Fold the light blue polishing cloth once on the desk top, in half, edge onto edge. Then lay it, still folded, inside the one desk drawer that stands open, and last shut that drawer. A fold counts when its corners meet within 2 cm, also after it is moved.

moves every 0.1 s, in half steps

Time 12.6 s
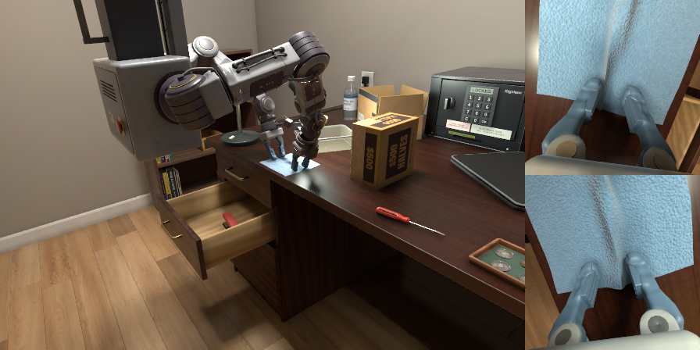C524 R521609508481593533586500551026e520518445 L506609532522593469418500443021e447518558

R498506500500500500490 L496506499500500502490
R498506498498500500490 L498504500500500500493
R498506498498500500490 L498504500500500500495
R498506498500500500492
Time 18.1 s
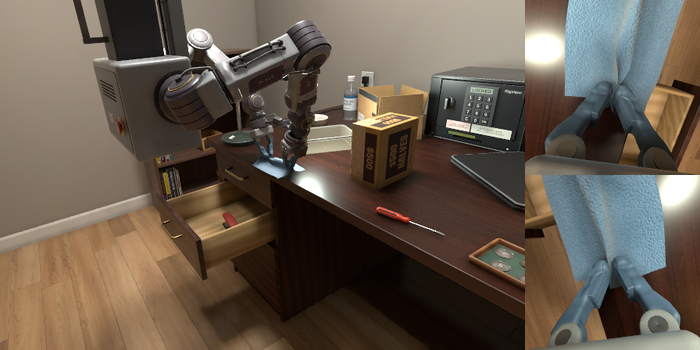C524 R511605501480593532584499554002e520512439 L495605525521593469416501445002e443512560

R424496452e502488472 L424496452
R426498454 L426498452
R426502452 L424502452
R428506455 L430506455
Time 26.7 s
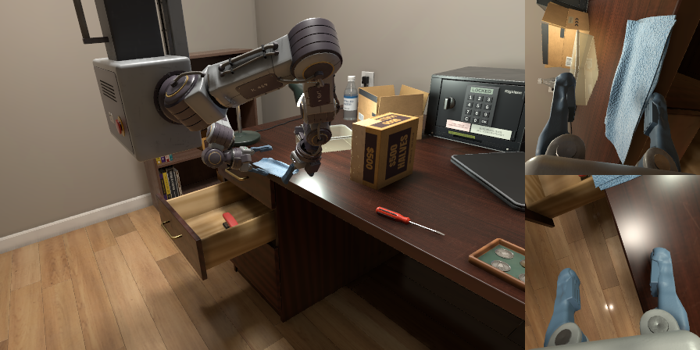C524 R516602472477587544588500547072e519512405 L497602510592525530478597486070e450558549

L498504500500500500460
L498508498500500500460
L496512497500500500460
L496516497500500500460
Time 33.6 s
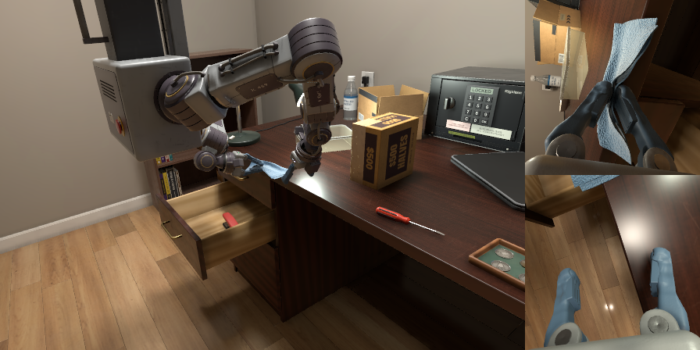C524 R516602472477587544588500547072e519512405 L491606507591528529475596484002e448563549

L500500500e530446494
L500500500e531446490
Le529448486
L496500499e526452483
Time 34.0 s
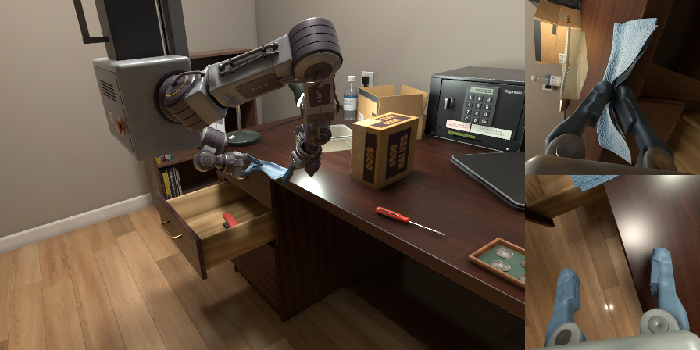C524 R516602472477587544588500547072e519512405 L491606507591528529476596484002e454554547

L473502503497500505500e514472493
L442508505494500511500
L412516511489500516500
L398524522488500518500
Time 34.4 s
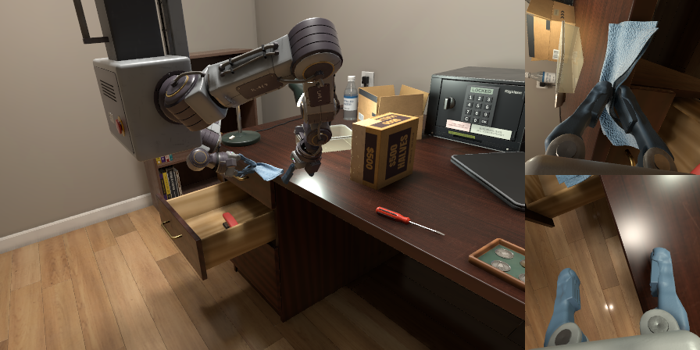C524 R516602472476586544588500547072e519512405 L483607507590534528471594481002e454551547

L395536544488500518500
L399548567491500516500
L403556584491498516500
L408560592491498516500
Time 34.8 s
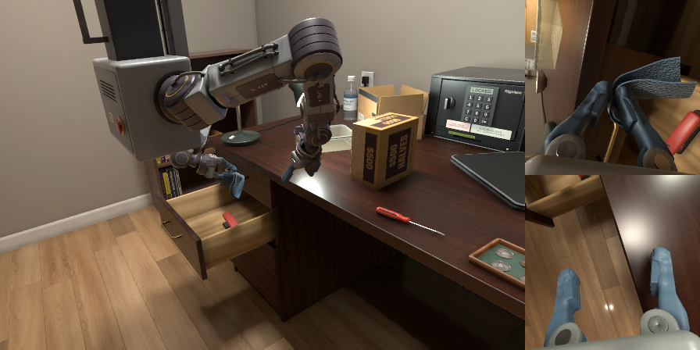C524 R516602472476586544588500547072e519512405 L466614516587544524462589475002e453551549

L410564592491498516500
L413572588491498516500
L417586579490498518500
L423600570487498522500
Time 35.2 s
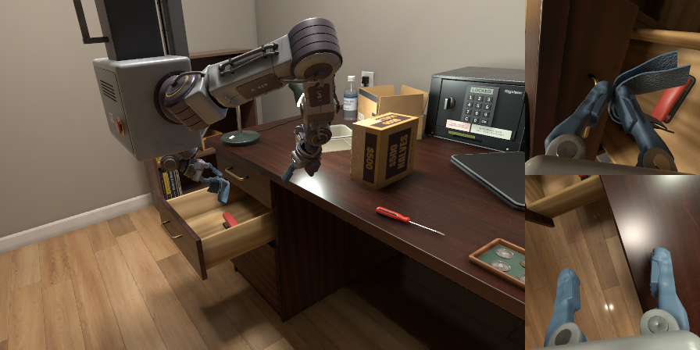C524 R516602472477586544588500547072e519512405 L452624530583551522456585471002e454555545

L432614556487498524500
L440624545487498526500
L450624533487498526500
L458620524487498526500
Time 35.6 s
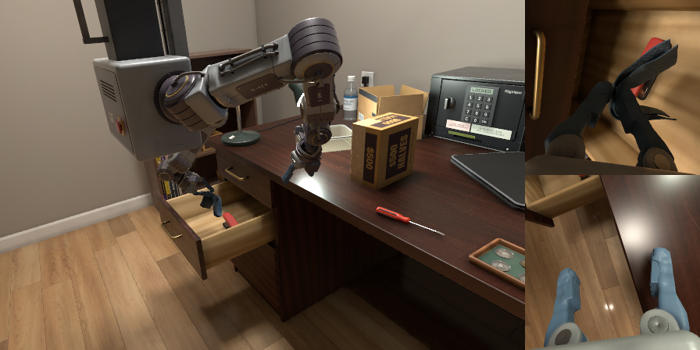C524 R516602472477587544588500547072e519512405 L440646540575564517444575464002e452568535

L473610515487498524500
L482600509487498522500
L491584504490498520500e481534443
L496570499490498518500e486520469
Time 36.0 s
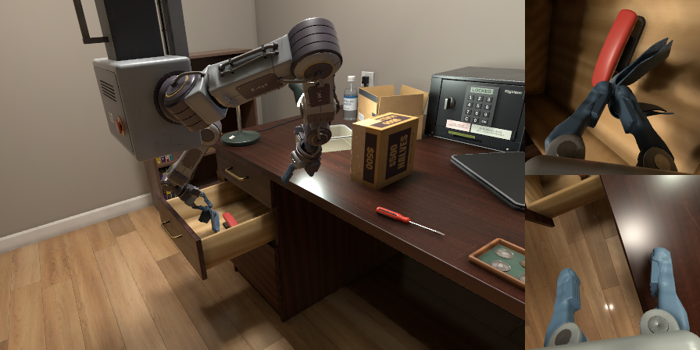C524 R516602472477587544588500547072e519512405 L436663542567574513436565458002e448577523

L500554498491500514500e490510488
L501532496e495506495
hold
hold
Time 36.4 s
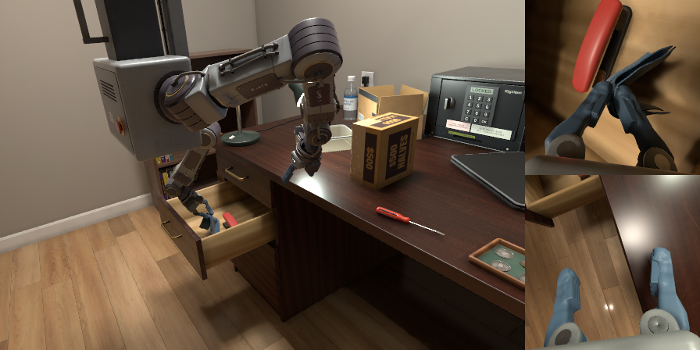C524 R516602472477587544588500547072e519512405 L436670542562578510433559456002e446579522

hold
hold
hold
hold
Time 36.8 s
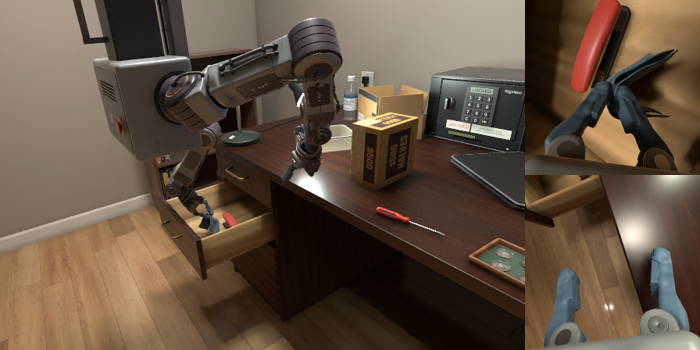C524 R516602472477587544588500547072e519512405 L436670542562578509432559456002e446579522

hold
hold
hold
hold
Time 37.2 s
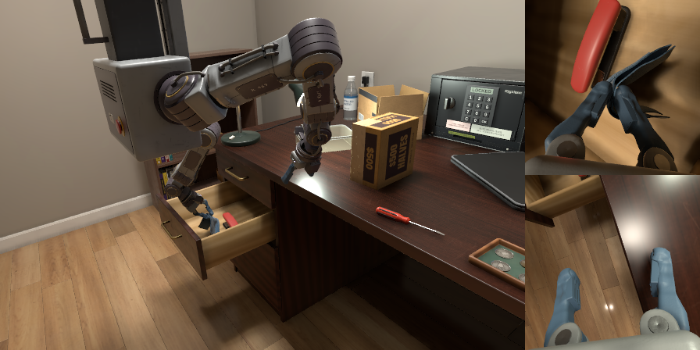C524 R516602472477587544588500547072e519512405 L436670542562578509432559456002e446579522

hold
hold
hold
hold
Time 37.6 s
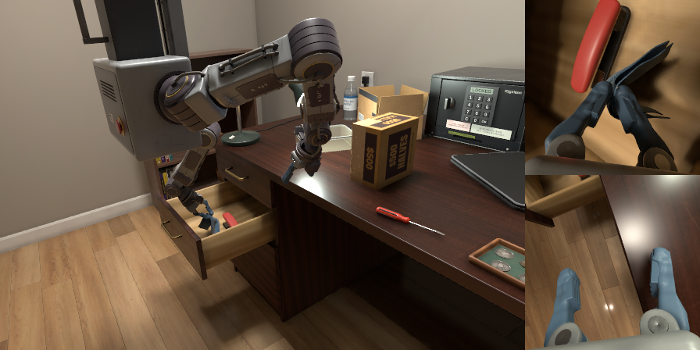C524 R516602472477587544588500547072e519512405 L436670542562578509432559456002e446579522

hold
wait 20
Le499498516
Le498498528
Le495500536
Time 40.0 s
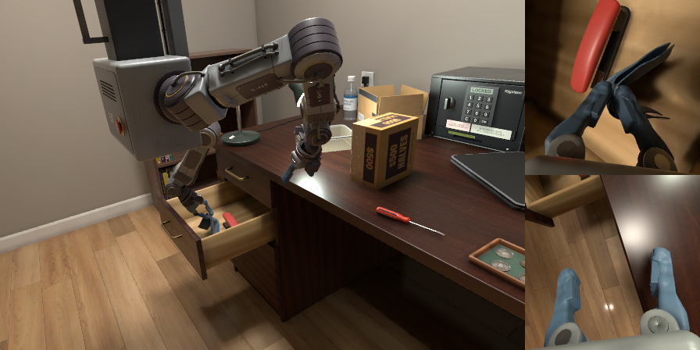C524 R516602472477587544588500547072e519512405 L436670541562578510433559456002e446579524

Le491502535
Le488504538
Le483504543
L498512500497502504500
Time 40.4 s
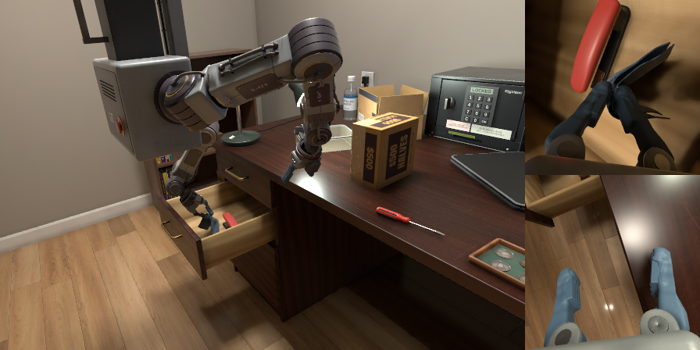C524 R516602472477587544588500547072e519512405 L436670541561578510432559455002e444579531

L497528495492502511500e482504539
L492544488488502518500
L489548483485500523500
L484548478482500529500
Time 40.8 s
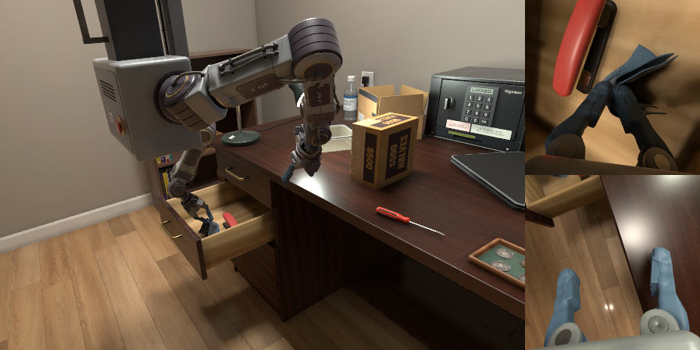C524 R516602472477586544588500547072e519512405 L435676540555583505428551453002e441580536

L479546473479500534500
L477542473478500536500
L475538472478500536500
L475534474479500532500
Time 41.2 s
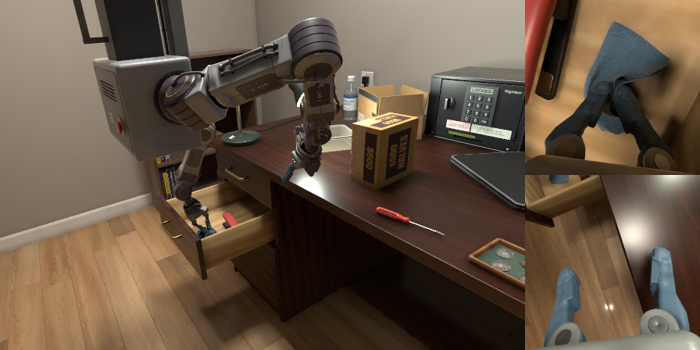C524 R516602472477587544588500547072e519512405 L432684536538592494420530448002e441579538

L475530474481500531500
L480524480485500523500
hold
hold
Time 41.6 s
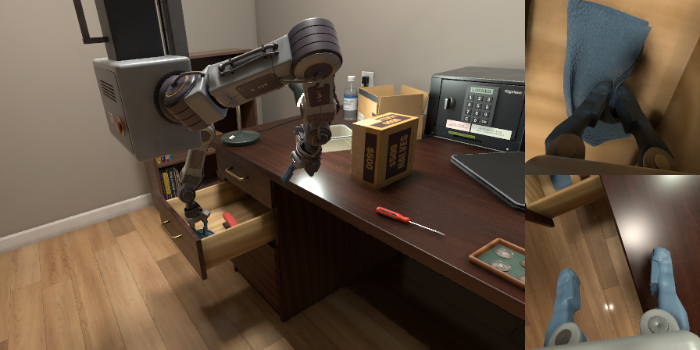C524 R516602472477587544588500547072e519512405 L428688532525596485417513446002e440580538

hold
hold
L500500500500500500524
hold
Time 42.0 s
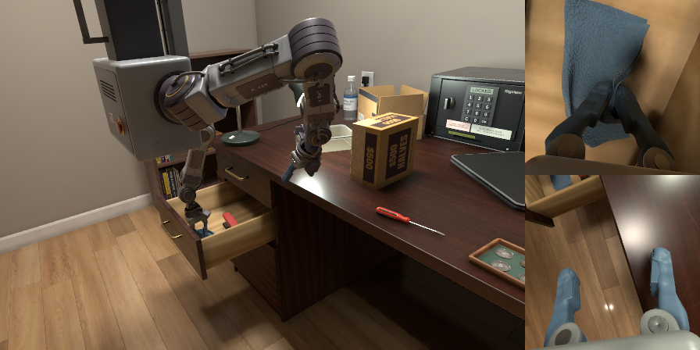C524 R516602472477587544588500547072e519512405 L428688532524596485417512446004e440580538

hold
hold
hold
hold
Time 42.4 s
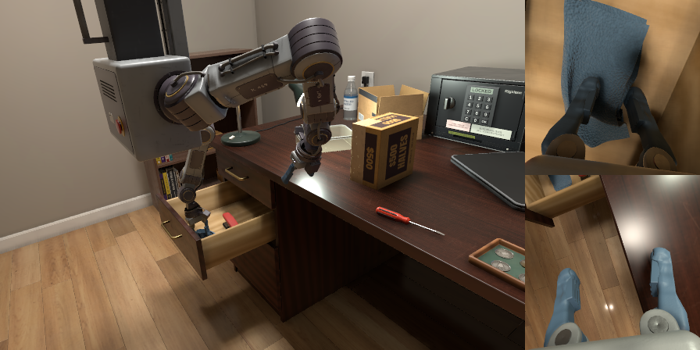C524 R516602472477587544588500547072e519512405 L428688532524596485417512446026e440580538

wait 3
L500492500500500502500
L500480498
L498470498497500504500
L498466498497500505500
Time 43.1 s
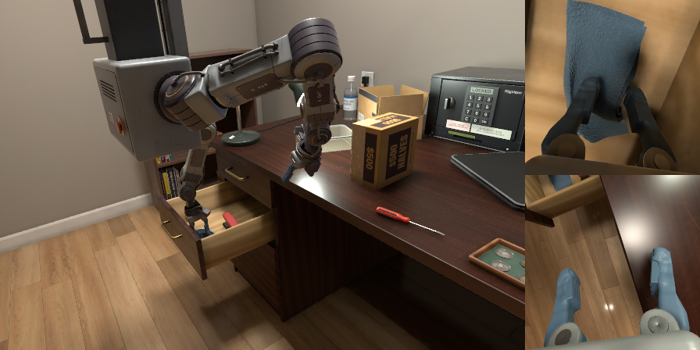C524 R516602472477587544588500547072e519512405 L428685532523596484417511446026e442578538

L498456500501500506500
L500444500507498506500e540452502
L500424502515498507500e548430516
L500402500523498509500e550408526
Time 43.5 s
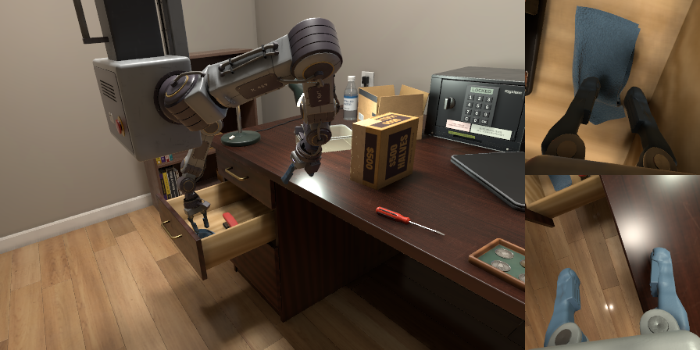C524 R516602472477587544588500547072e519512405 L428676532520597488417510445026e449571538

L495386497527498508500e544398533
L492378490530498504500e535402528
L486390487527496499500
L486408487523498498500
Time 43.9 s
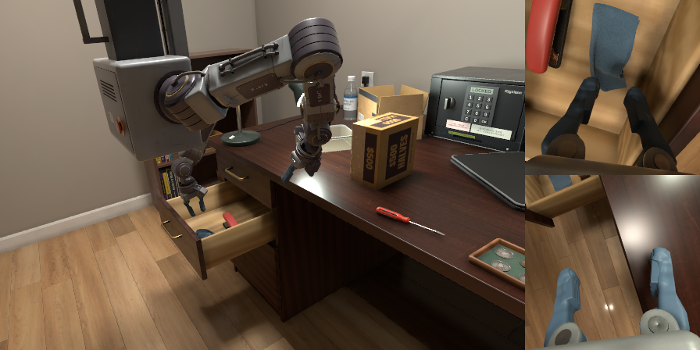C524 R516602472477586544588500547072e519512405 L426659531516599502417515446026e455554543

L489438492517498497500
L497466495
L500486498504500499500
hold
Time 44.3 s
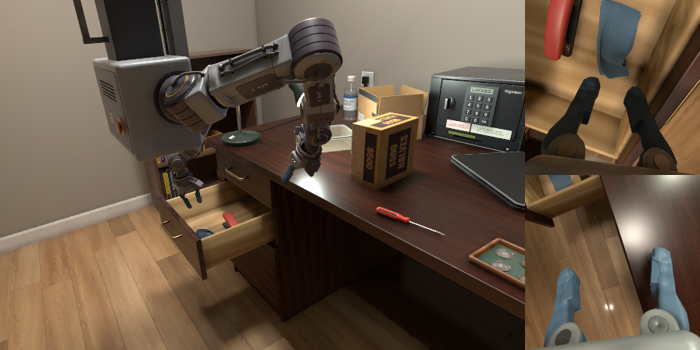C524 R516602472477587544588500547072e519512405 L425649530517598511418521446026e457550543

L500500500
hold
hold
L494512521501500506500
L487524542502498513500
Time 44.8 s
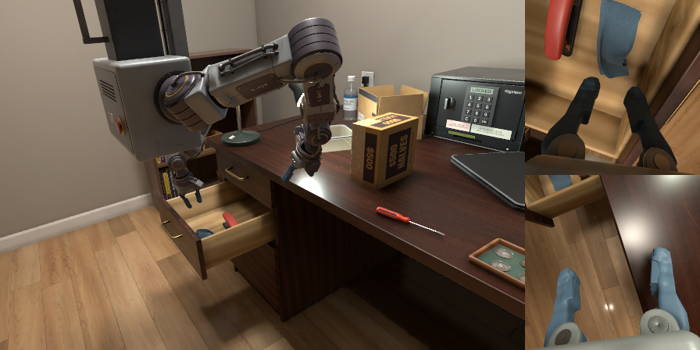C524 R516602472477587544588500547072e519512405 L425649530517598512418520447026e457550543

L483546562504498519500
L480562569506498522500
L483578564506498522500
L485584552505498517500
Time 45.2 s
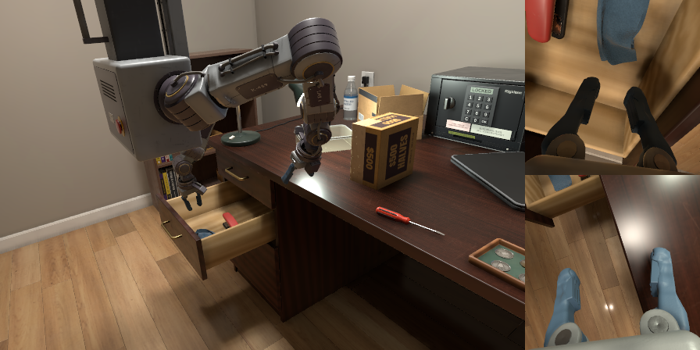C524 R516602472477587544588500547072e519512405 L422657540507599514417513446026e454554545

L490576539503498513500
L492562527502498511500
L495538515501500506500
L499518506
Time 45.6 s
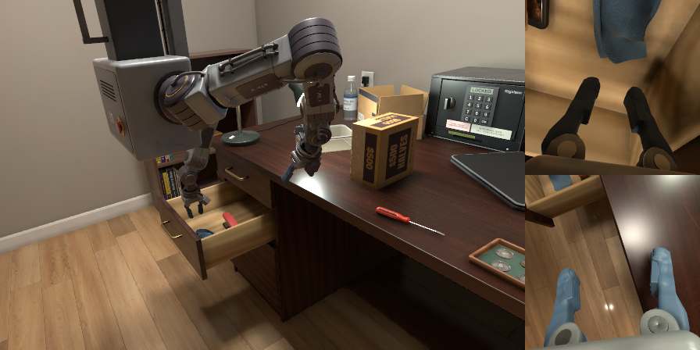C524 R516602472477587544588500547072e519512405 L420670547498599515417507445026e451562545

hold
hold
hold
L499526496498504502488
L496552489493508505500
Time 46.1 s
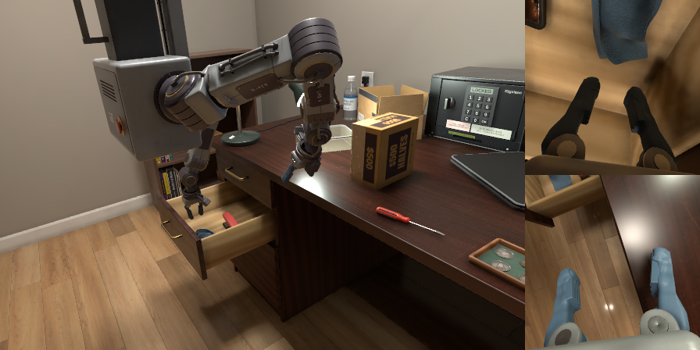C524 R516602472477587544588500547072e519512405 L420672547498599515416507446026e450563545

L493574484491512506500
L491576484491514506500
L493566486493510505500
L496552491495506503500
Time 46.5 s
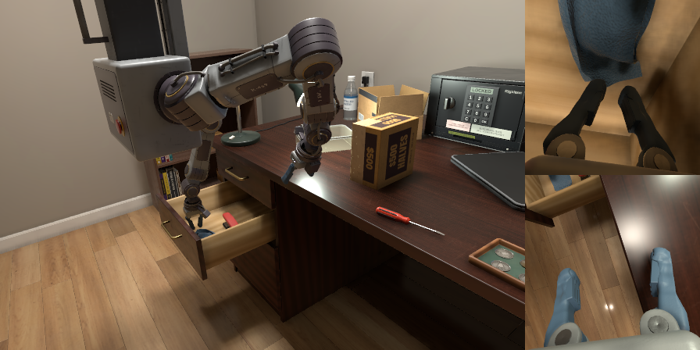C524 R516602472477587544588500547072e519512405 L419685544496599510412501452014e445573542

L499542496
L500534500
L500522500
hold
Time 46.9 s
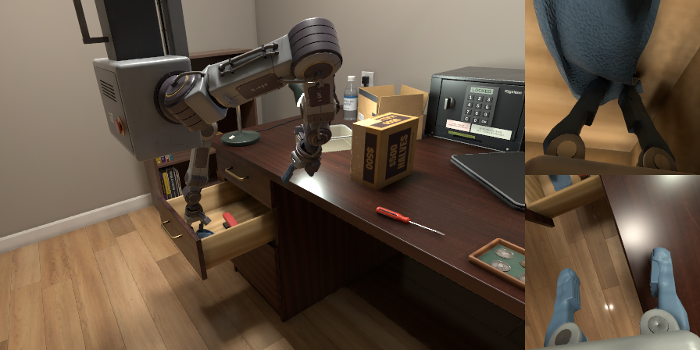C524 R516602472477587544588500547072e519512405 L419690544495599509412500453014e441578540

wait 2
L500504500
L500504502500502500500
L498504508500512500500
L498504518500522500500
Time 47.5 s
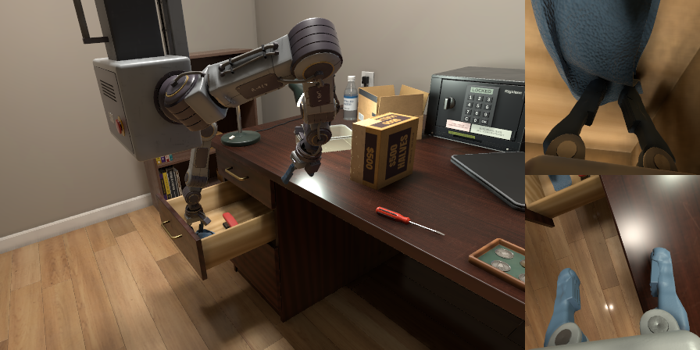C524 R516602472477587544588500547072e519512405 L419691544495599509412500453014e441578540

L497504524500530498500
L496502528502532498500
L496502528502534500500
L497502526502532500500
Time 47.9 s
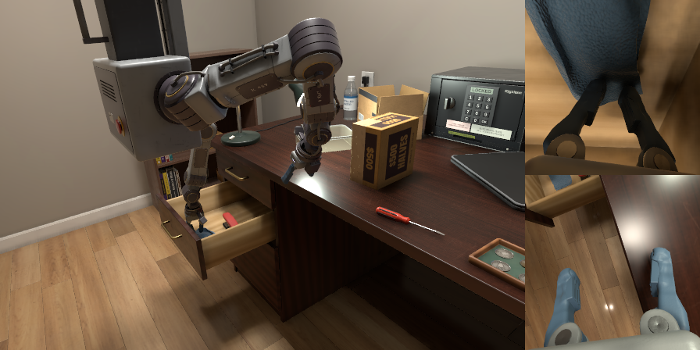C524 R516602472477587544588500547072e519512405 L418691548497599510404500470014e441578539

L498502520500524500500
hold
hold
hold
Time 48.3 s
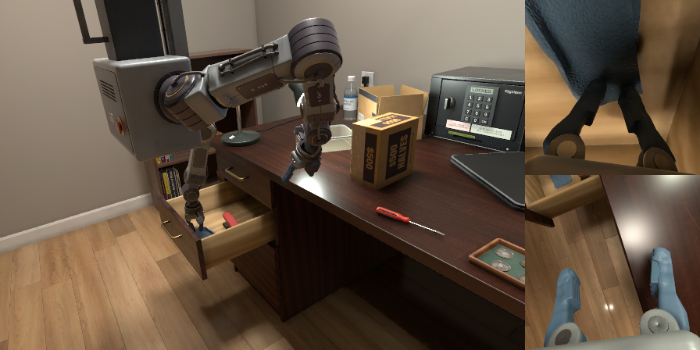C524 R516602472477587544588500547072e519512405 L418691550498599510402500481014e441579539

hold
L500480502e513484509
L500456500e528466512
L502432498502492498500
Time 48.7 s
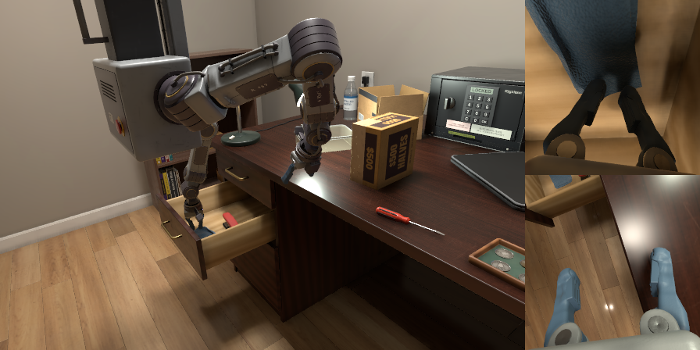C524 R516602472477587544588500547072e519512405 L418687550498599510402500481014e443577540

L503416495505482495500
L502398488508470491500
L501382484510462490500
L501372476509460486500
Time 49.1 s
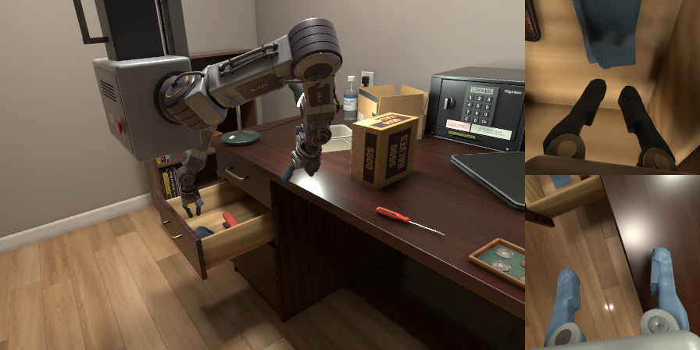C524 R516602472476586544588500547072e519512405 L418669548501599515407506464014e451564543

L500372467509460484500
L499388465508466483500
L498410469507474485500
L498444479504484491500e507468506
